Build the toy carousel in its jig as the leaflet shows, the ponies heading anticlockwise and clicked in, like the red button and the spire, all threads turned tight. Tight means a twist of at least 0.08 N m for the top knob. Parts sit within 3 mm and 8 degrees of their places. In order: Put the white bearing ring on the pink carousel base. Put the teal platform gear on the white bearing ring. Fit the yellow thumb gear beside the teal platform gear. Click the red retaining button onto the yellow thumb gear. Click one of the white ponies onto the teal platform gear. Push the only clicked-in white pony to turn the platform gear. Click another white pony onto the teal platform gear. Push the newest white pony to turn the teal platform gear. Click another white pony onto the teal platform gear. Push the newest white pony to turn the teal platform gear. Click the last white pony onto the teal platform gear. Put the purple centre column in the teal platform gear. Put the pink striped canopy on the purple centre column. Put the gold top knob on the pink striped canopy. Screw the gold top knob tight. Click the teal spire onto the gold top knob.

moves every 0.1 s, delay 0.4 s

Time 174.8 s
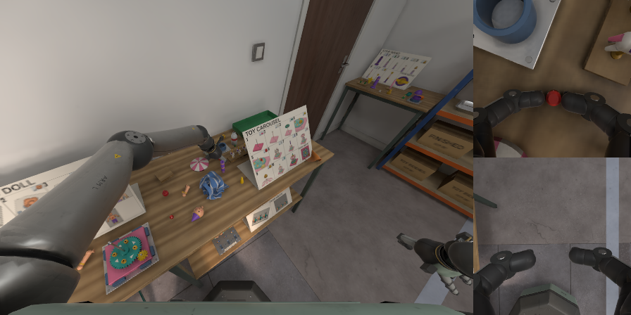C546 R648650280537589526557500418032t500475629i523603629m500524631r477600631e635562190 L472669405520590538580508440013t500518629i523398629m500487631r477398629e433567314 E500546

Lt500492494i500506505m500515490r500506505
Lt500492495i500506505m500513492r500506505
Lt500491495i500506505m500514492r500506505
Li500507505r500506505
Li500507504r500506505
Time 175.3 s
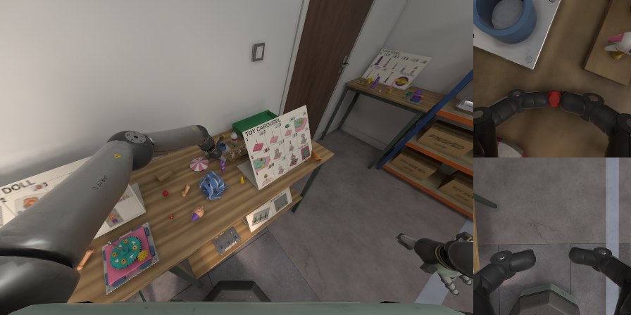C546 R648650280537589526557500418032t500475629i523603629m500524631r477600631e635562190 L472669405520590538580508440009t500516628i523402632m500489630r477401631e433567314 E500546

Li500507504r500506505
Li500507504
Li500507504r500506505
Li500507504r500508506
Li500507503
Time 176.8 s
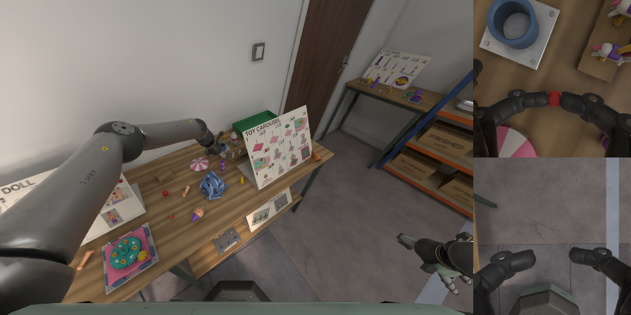C546 R648650280537589526557500418032t500475629i523603629m500524631r477600631e635562190 L473657404519590538580508441009t500516628i523423645m500489630r477411640e427558315 E500546

L503482465499491500500
L504488462500490500500
L504494459500489500500
L505498459499489500500
L505500457499489500500
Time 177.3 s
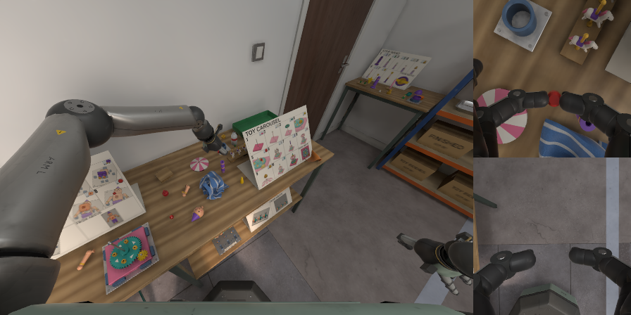C546 R648650280537589526557500418032t500475629i523603629m500524631r477600631e635562190 L474642391515590541587508451009t500516628i523422645m500489630r477411640e416546312 E500546

L504500458500489500500
L504500458500489501500
L505500459499489501500
L505500459499490500500
L504500463500490500500
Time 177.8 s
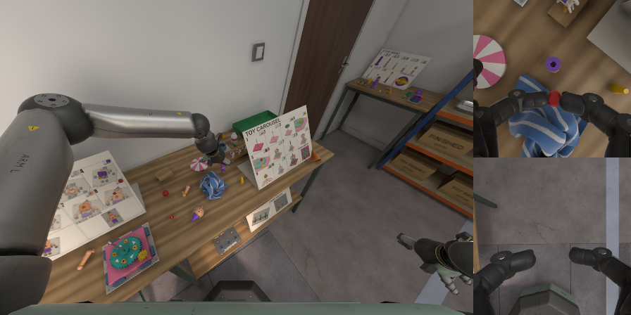C546 R648650280537589526557500418032t500475629i523603629m500524631r477600631e635562190 L477641368506590543595507471009t500516628i523422645m500489630r477411640e411543311 E500546

L502500472500492500500
L501500482499495500500
L500500490
hold
hold
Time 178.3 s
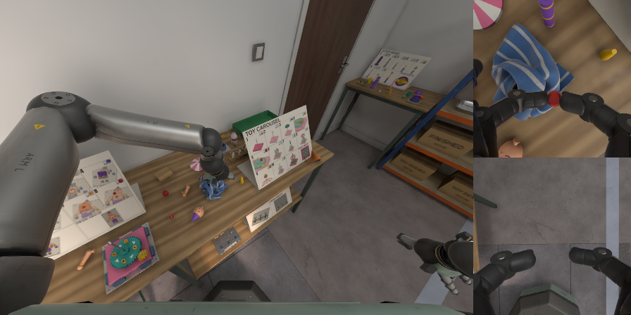C546 R648650280537589526557500418032t500475629i523603629m500524631r477600631e635562191 L480641349498590544599507489009t500516628i523422645m500489630r477411640e415543312 E500546

hold
B500500503
B500500512
B500501525
B500502538
B500503549
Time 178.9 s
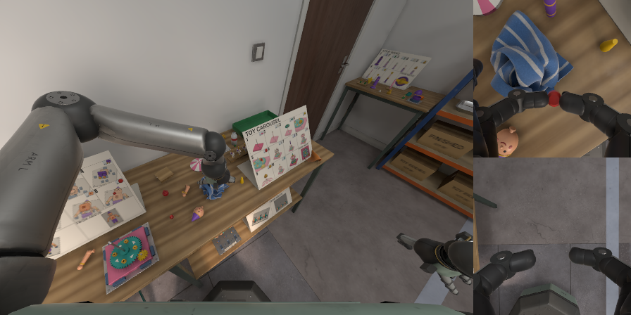C546 R648650280537589526557500418032t500475629i523603629m500524631r477600631e635562191 L480641346497590543599508490009t500516628i523422645m500489630r477411640e416543312 E500546

B499504558
B499504567
B500504571
B500504574
B499504574
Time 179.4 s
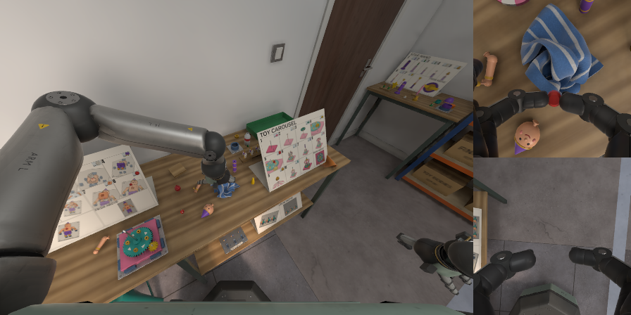C546 R648650280537589526557500418032t500475629i523603629m500524631r477600631e635562194 L480641347497590543599508490009t500516628i523422645m500489630r477411640e413543310 E500546

B499504573
B500504568
B500503560
B499503551
B499502540
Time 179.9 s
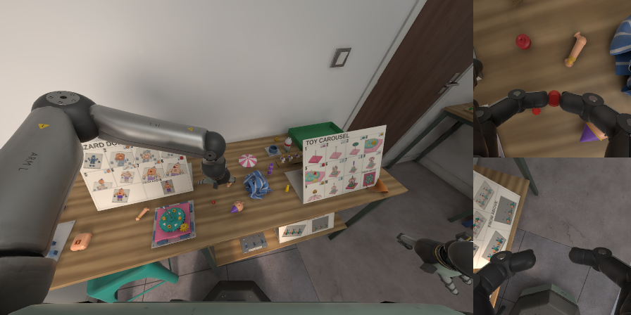C546 R648650280537589526557500418032t500475629i523603629m500524631r477600631e635562194 L480641346497590543599507490009t500516628i523422645m500489630r477411640e413543310 E500546

B500501527
B500501513
hold
hold
L499499499
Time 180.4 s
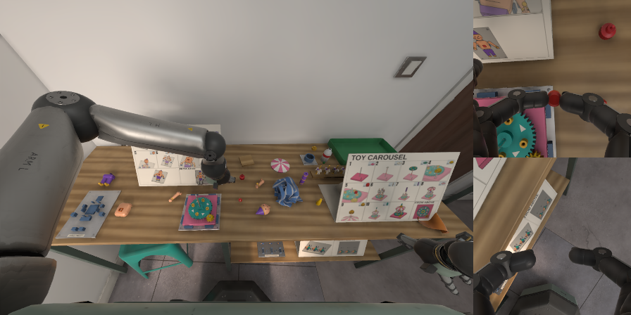C546 R648650280537589526557500418032t500475629i523603629m500524631r477600631e635562191 L480641346498590543599507490009t500516628i523422645m500489630r477411640e416543312 E500546

hold
hold
L499488497
L499476493e503478497
L498470483500499500500e504463494
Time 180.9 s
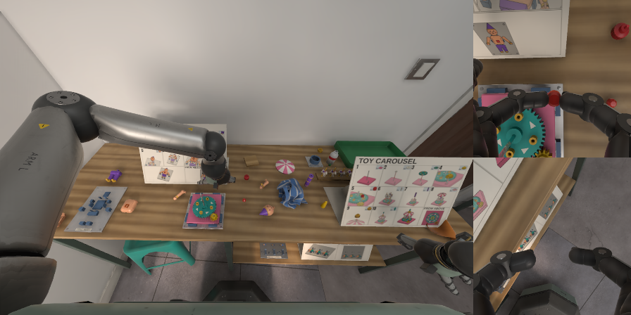C546 R648650280537589526557500418032t500475629i523603629m500524631r477600631e635562191 L480641347497590543599508490009t500516628i523422645m500489630r477411640e417543312 E500546

L498469472500498500500e509458492
L497474461500497501500e515458491
L497480453500496501500e521459490
L495483450499493501500e529457487
L494484453499489501500e531463487
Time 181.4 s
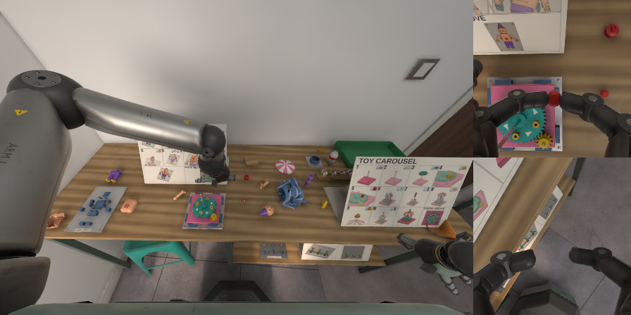C546 R648650280537589526557500418032t500475629i523603629m500524631r477600631e635562190 L480629340497590543599507492009t500516628i523422645m500489630r477411640e418529310 E500546

L494489466500486501500e529473489
L494494480500485500500e526479490
L494498491499485500500e518488494
L494502496499486501500
L494509496499486501500m500514493
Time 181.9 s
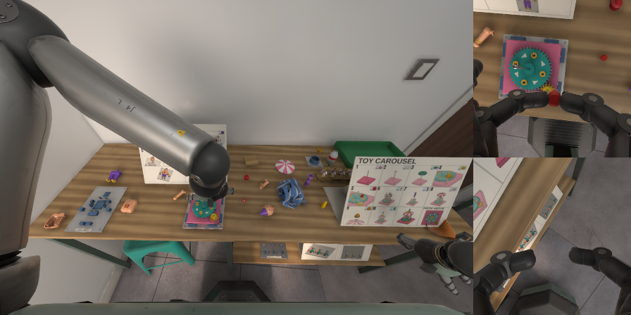C546 R648650280537589526557500418032t500475629i523603629m500524631r477600631e635562191 L478620317490590542599508508009t500516628i523422645m500489630r477411640e432509304 E500546

L494516494500485500500e521507504
L496522492500489500500e522511505
L498526492500494500500e520518509
L498533493500497500500
L498540494500498500500
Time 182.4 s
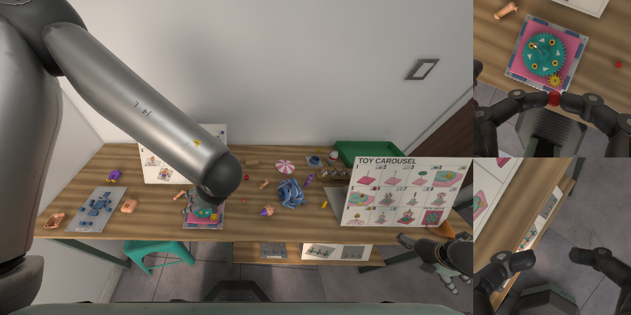C546 R648650280537589526557500418032t500475629i523603629m500524631r477600631e635562191 L475624313478590537593508535009t500516629i523422645m500489630r477411640e442508303 E500546

L499539496
L499535497
L499529497
L499521498
L499512499
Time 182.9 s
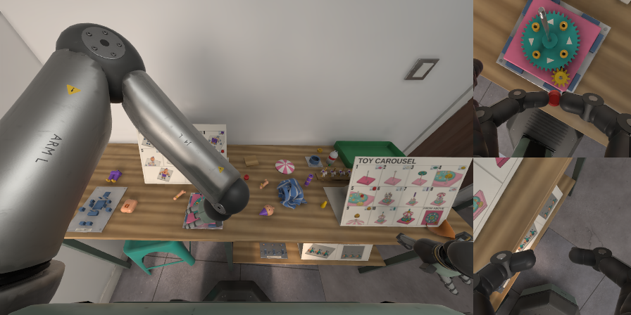C546 R648651280537589526557500418032t500475629i523603629m500524631r477600631e635562191 L474643310475590535591509541009t500516629i523422645m500490631r477411640e452522309 E500546

hold
hold
hold
hold
hold
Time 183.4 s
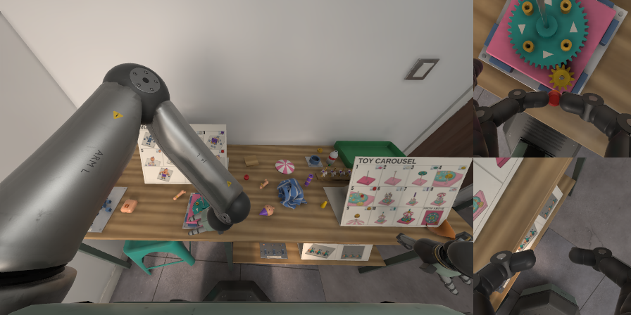C546 R648650280537589526557500418032t500475629i523603629m500524631r477600631e635562191 L474653310475590535591509541009t500516629i523422645m500490631r477411640e455531312 E500546

L498499499
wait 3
L499501507501500498500
L498504514501499497500
L497506513
L498506507500500499500
L500504502
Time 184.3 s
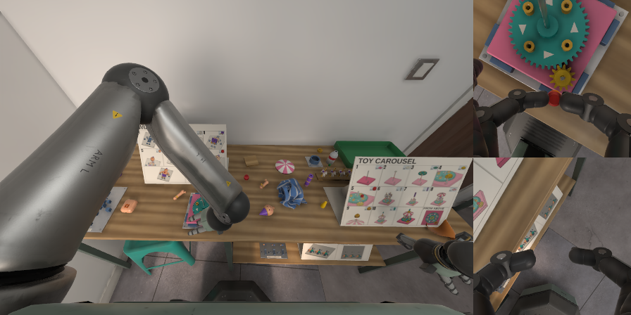C546 R648651280537589526557500418032t500475629i523603629m500524631r477600631e635562191 L474653311476590536591508541009t500516629i523422645m500490631r477411640e453531312 E500546

L500501500
hold
hold
L498501500
L498502500
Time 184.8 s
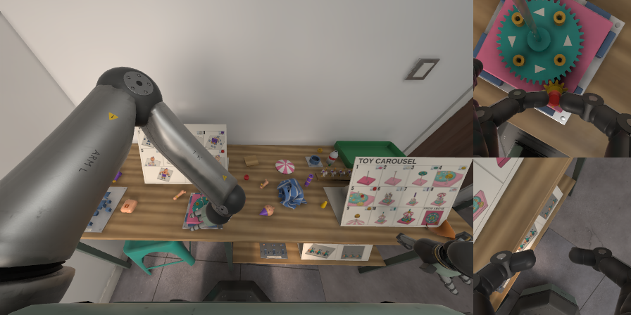C546 R648650280537589526557500418032t500475629i523603629m500524631r477600631e635562191 L473656315478591536591506542009t500516629i523422645m500490631r477411640e451533313 E500546

L499503499
L500504499
hold
hold
L499500499
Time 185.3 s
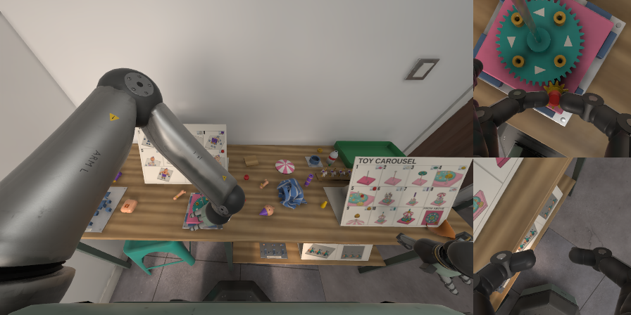C546 R648650280537589526557500418032t500475629i523603629m500524631r477600631e635562191 L473657315478591536591506542009t500516629i523422645m500490631r477411640e451534313 E500546

hold
hold
hold
L499502499
L499505499e498508502
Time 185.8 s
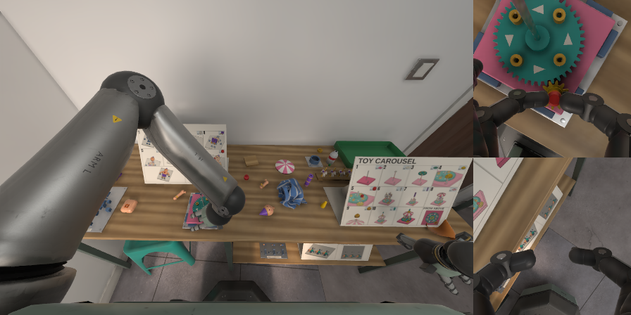C546 R648650280537589526557500418032t500475629i523603629m500524631r477600631e635562191 L473658315478591536591506542009t500516629i523422645m500490631r477411640e451535313 E500546

L499505500e494512503
L499505499e494512503
L499505499
hold
L499499499
L498495499
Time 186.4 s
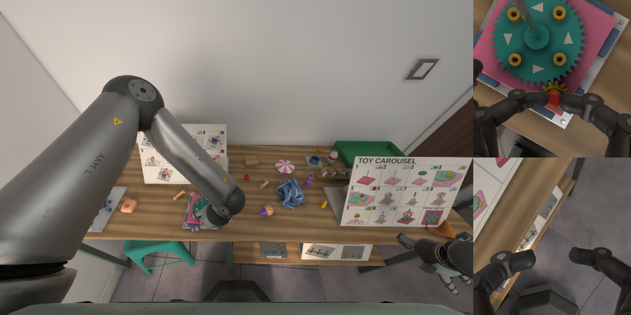C546 R648650280537589526557500418032t500475629i523603629m500524631r477600631e635562191 L473659315478591536591506542009t500516628i523422645m500489631r477411640e449538314 E500546

L498495500
hold
L499498499
hold
hold
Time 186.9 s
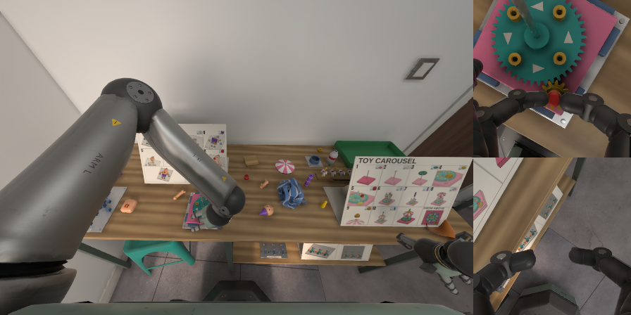C546 R648650280537589526557500418032t500475629i523603629m500524631r477600631e635562191 L473658315478591536591506542009t500516628i523422645m500489631r477411640e448537314 E500546

L499501499
L499502499
L499502499
hold
hold
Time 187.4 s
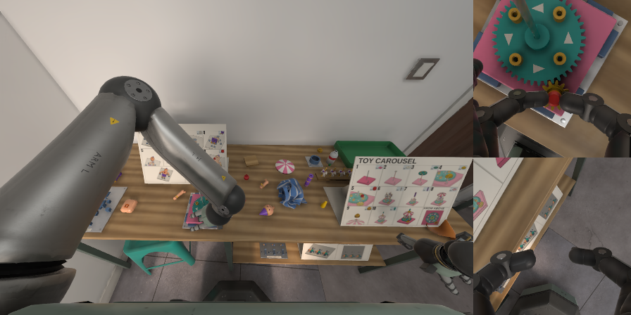C546 R648650280537589526557500418032t500475629i523603629m500524631r477600631e635562191 L473658315478591536591506542009t500516628i523422645m500490631r477411640e448537314 E500546

hold
Lt500495497m500507496
Lt500500499m500501500
Lt500501500m500499500
Lt500501500
Lt500501500m500499500
Lt500501500i500498499m500499500r500499499
Lt500505500i500497499m500494499r500498499
Lt500505500i500488494m500494499r500494496
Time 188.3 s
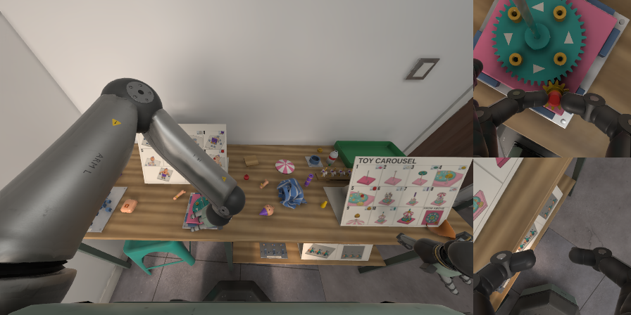C546 R648650280537589526557500418032t500475629i523603629m500524631r477600631e635562191 L473658315478591536591506542012t500518628i523422645m500488631r477411640e449538314 E500546

Li500486492r500492494
Lt500500501i500486492m500498500r500495496
Lt500498500i500488492r500496497
Li500490493r500490491
Lt500498500i500493494
Lr500493494
Lr500495495
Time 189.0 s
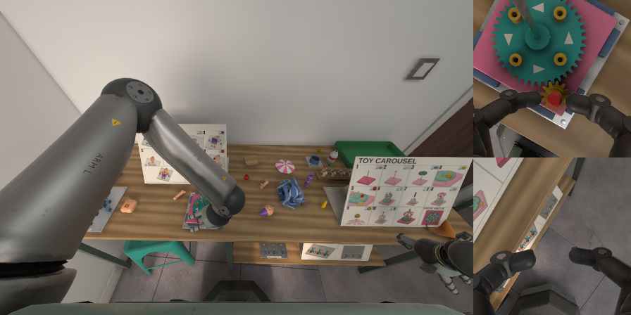C546 R648650280537589526557500418032t500475629i523603629m500524631r477600631e635562191 L473658315478591536591506542022t500522629i523406636m500482630r477408638e449538314 E500546

Rt500498502m500502502 Lr500497498
Rt500488510m500512510 Lr500496496
Rt500472517m500530516
Rt500460515m500538514
Rt500464507m500533506
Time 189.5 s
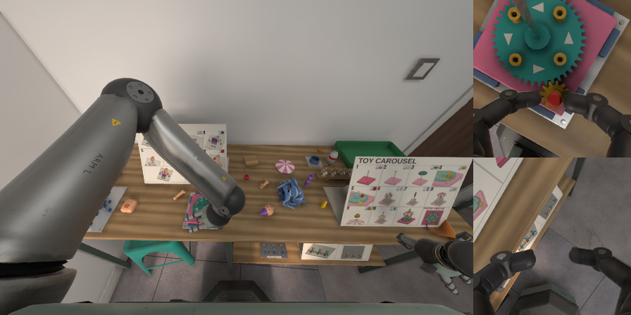C546 R648650280537589526557500418033t500474629i523603629m500524631r477600631e635562191 L473658315478591536591506542020t500520629i523398629m500482630r477401632e449538314 E500546

Rt500477501m500522500
Rt500486498
hold
hold
R494498503499497501500t500503500m500497500r500502498 L499488499
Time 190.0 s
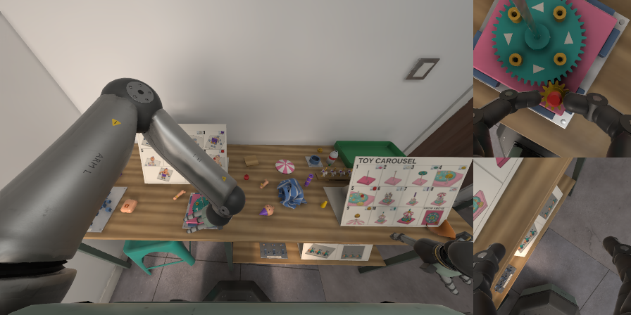C546 R648650280537589526557500418121t500431647i523603629m500569648r477600631e635562191 L473658315478591536591506542020t500520629i523398629m500482630r477397629e449538314 E500546

R487497507498494502500t500507500m500493500 L499476499
R480497512497490504500t500510500m500490500 L499467499
R474496517496486505500t500510499m500490499r500503497 L499463499
R470495520495484505500t500509499m500490499e510500529 L497461500
R467495522494484505500t500507499m500490499 L495462501500501500500
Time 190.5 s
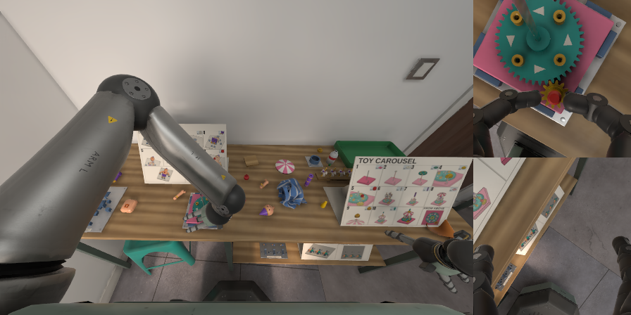C546 R645650282534590527561500421124t500428646i523603629m500570647r477600632e636561193 L473653315478591536591506542020t500520629i523398629m500482630r477397629e447534313 E500546

R464494524494484505500t500506499m500489500 L485464503500502499500
R461493526494484505500t500506499m500489500 L474470506500503499500
R459491527495486504500t500507500m500489501 L461481510499505499500e446483485
R458490528496488502500t500508500m500489500 L452491513499506498500e434493482
R457489527497490501500t500508500m500488500 L449498513499507498500e428503478
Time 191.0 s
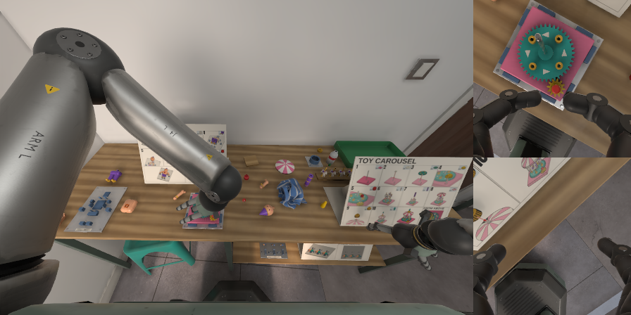C546 R628648293518595525581500442095t500441645i523603629m500554646r477599632e641559210 L470633316479591536591505540020t500520629i523397629m500482630r477397629e436517308 E500546

R456488528499492501500t500509500m500488500 L448499513500507498500e424511472
R458487527502496500500t500509500m500488500 L449500510500505498500e421526467
R459487525503500499500t500509500m500488500 L450501506500504498500e422539460
R465488521504502498500t500509500m500488500 L450503502e435536456
R471489518505503498500t500509500m500488500 L451503500e446533453
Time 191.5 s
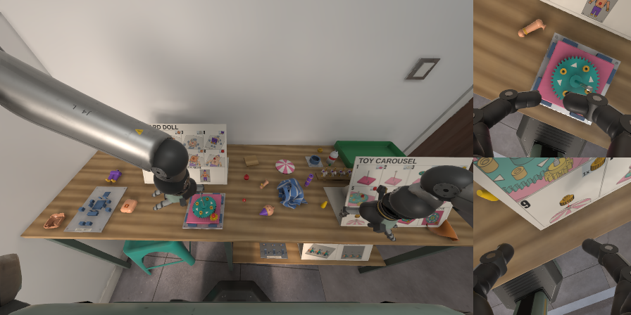C546 R606643308509597522592500461068t500451645i523603629m500537647r477599632e644555238 L446628323486592537595503530020t500520629i523397629m500482630r477397629e400515296 E500546

R473490516505505498500t500510500m500495500e483485543 L454505495501498499500e456535452
R472489519506507497500t500511500m500495500e476476550 L455506491501497499500e463530449
R470487527507508496500t500512500m500497500e465467557 L457507489501495500500e471530452
R469488533507509495500t500512500m500497500e453462559 L460508486501494500500e477531457
R474490540507509495500t500512500e448467554 L462509483500493500500
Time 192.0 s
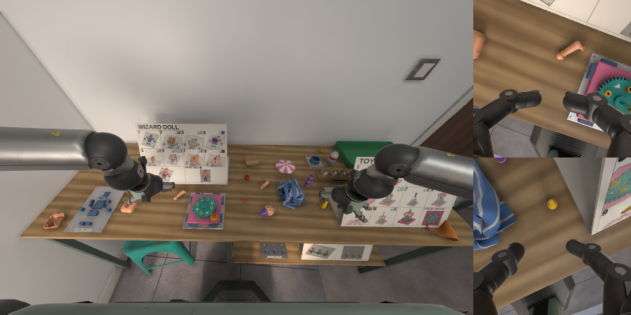C546 R588637320513595528590500457040t500463645i523603629m500520647r477599632e637549264 L420630324489592537596500527020t500520629i523397629m500482630r477397629e366534271 E500546

R481493544506509496500t500506498i500498502m500489496r500503498e454482542 L465509481501492500500
R491497540504508498500t500501500i500500501m500499500r500504497e469495527 L469509479501491501500
R500501535503506499500t500502500 L471508478501490501500
R508503532502505499500t500506498i500499501m500495498r500501499 L472508478501490501500
R514505532502504498500t500515495i500496503m500481491r500497502 L473509478501490501500e498512466
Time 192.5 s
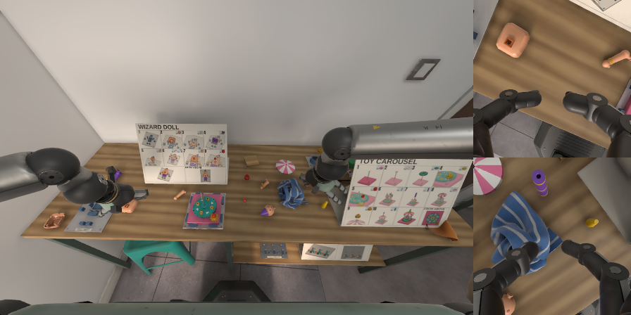C546 R574631340527589537582499442019t500478645i523602629m500515646r477599632e615533292 L399635316486592537593499538020t500520629i523397629m500482630r477397629e355550244 E500546

R523507530501504498500t500501501i500501499m500503501r500501498 L472510478501490501500e500507466
R532509527501505497500i500503497r500504496 L470510477501490501500e503507464
R538509519501505497500i500504496r500502498 L471508478502490501500
R539508512500504497500t500497501i500504496r500502498 L472508478501490501500
R539508507500503497500i500503498r500502498 L473509477501490501500
